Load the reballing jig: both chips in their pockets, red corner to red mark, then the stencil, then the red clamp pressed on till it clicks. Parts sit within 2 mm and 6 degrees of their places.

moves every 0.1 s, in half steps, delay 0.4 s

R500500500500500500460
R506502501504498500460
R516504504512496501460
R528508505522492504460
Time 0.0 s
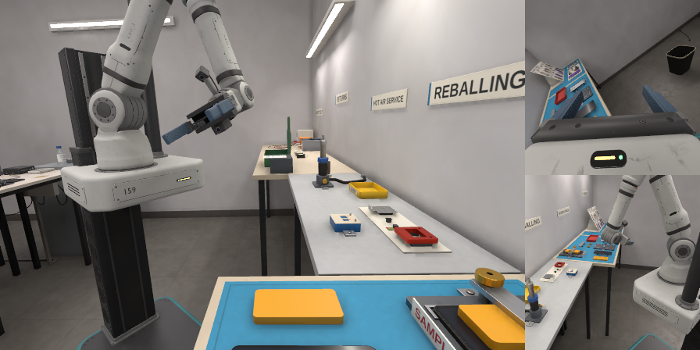C512 R464504369465529411417534543110e446402426

R542512506530486505460
R549516509533482507460
R551518509533478507460
R551518509533476507460
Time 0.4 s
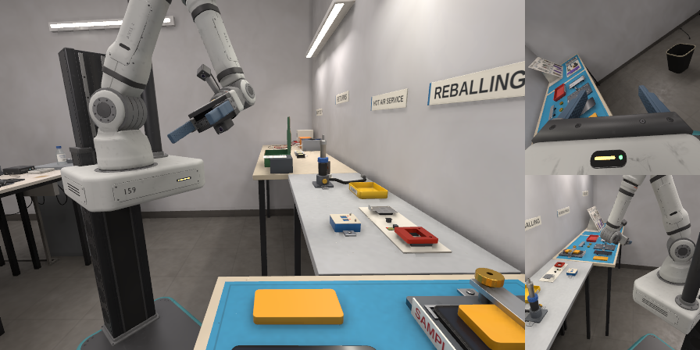C512 R466505369467533412416532544090e445401426

R551518509531476507460
R551516509529474507463
R551516511527472507500
R551516511527470507500
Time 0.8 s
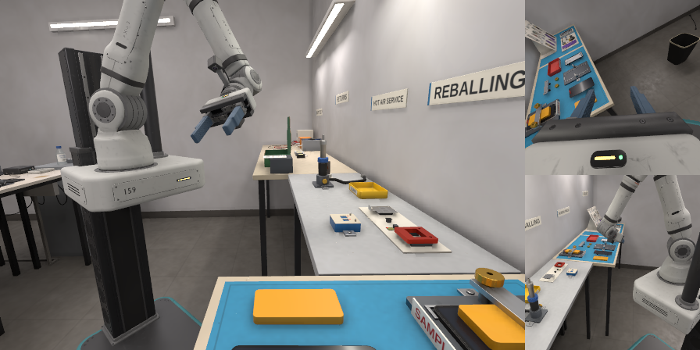C512 R476508371476551418409518538060e441399427

R551518511525468507500
R553518509523466506500
R551518509522466506500
R551516511520466504500
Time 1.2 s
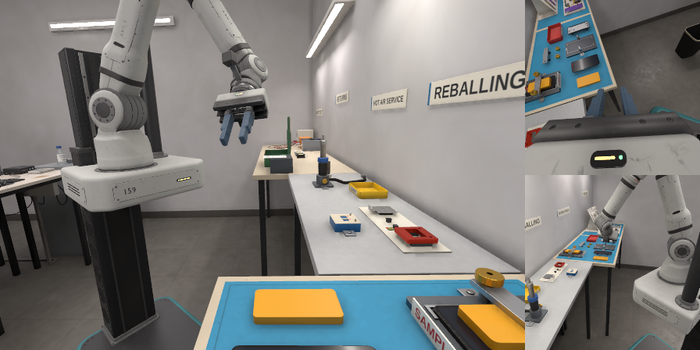C512 R486512373487567427403506523024e438398426

R551516511520464504500
R553516511518462504500
R553518511516462502500
R551518513514462501500
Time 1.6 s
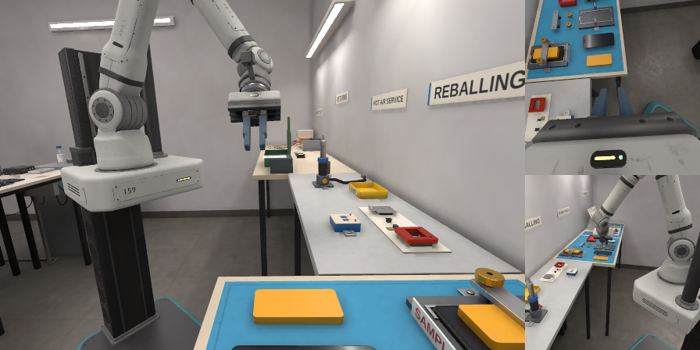C512 R497516375499578437400499501019e438398424

R551516513512460501500
R551516513510460499500
R551516513508460497500
R553516513506460497500
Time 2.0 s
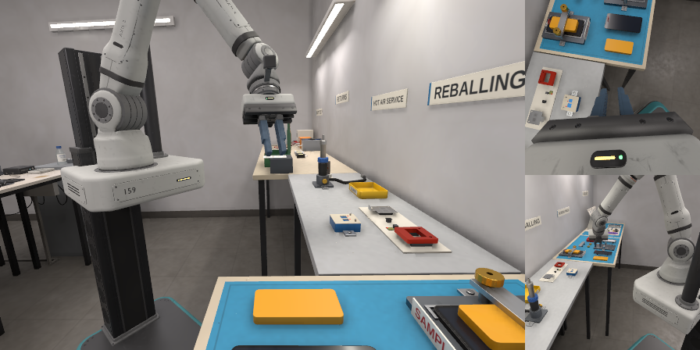C512 R507519377512585449403499475019e440399423

R551516513504460496500
R551516513502460496500
R551516513503460494500
R551516515501460492500
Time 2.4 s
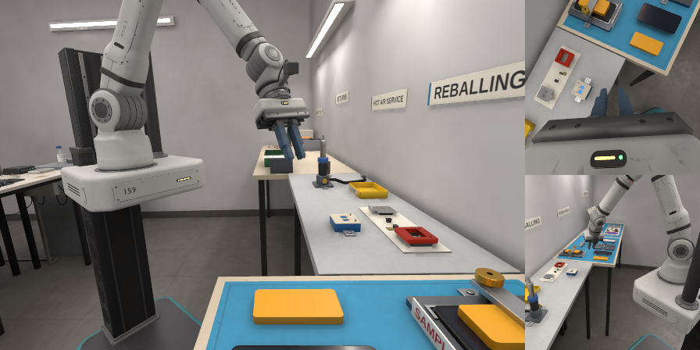C512 R518523380526588460414502449019e443401420

R551516515499460492500
R551514515497460492500
R551514515497462490500
R549516515495462489500
